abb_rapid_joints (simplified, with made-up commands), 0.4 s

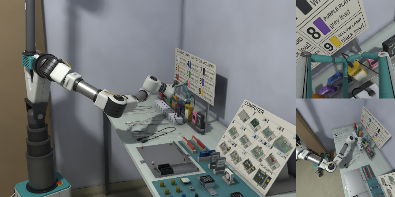R joints 51 55 -56 94 3 -59 -128, 810 -475 136, 83 -37 -41, -51 -25 -82, 1, tips 0 -4 167, 10 5 168, -6 2 167. Torso joints 290. Base. Camera -619 -1906 796, 57 76 -31, 80 -60 1
MoveAbsJ [51.5,55.4,-56.4,94.3,3.2,-58.6,-128.5], v10, fine, tool0;
g_MoveTo 1.5;
Set_thumb [0.0,-4.3,167.1];
Set_index [9.6,5.0,168.1];
Set_middle [-6.0,2.2,166.7];
Set_torso [290.0];
Set_base [0.0,0.0,0.0];

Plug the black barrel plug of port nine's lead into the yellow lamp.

MoveAbsJ [52.9,54.0,-57.1,93.8,7.2,-62.6,-130.3], v40, fine, tool0;
g_MoveTo 0.0;
Set_thumb [0.0,0.9,164.4];
Set_index [2.3,1.6,164.2];
Set_middle [-1.6,0.8,164.5];
